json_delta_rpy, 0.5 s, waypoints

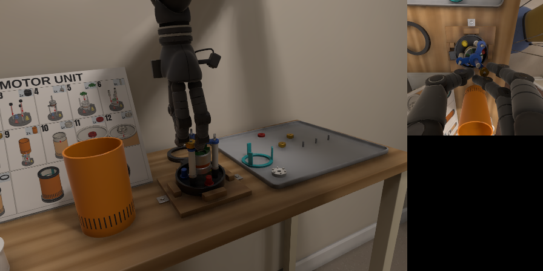R 549 -19 134, -1 -1 -100, -92 40 0, 9, tips 0 -13 174, 15 33 179, -15 4 174. Base. Camera 163 308 307, 68 -66 -32, -71 -70 -7

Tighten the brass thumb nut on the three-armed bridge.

{"arm": {"position": {"x": -0.4, "y": -1.2, "z": -3.1}, "rotation": {"roll": 0.2, "pitch": -0.1, "yaw": -11.1}, "grip": 0.00, "thumb": {"thumb_x": 0.0, "thumb_y": 27.4, "thumb_z": -15.2}, "index": {"index_x": 0.0, "index_y": -28.2, "index_z": -9.7}, "middle": {"middle_x": 0.0, "middle_y": -15.4, "middle_z": -7.7}}, "base": {"forward": 1.0, "left": 0.1, "turn_left": 0.0}}
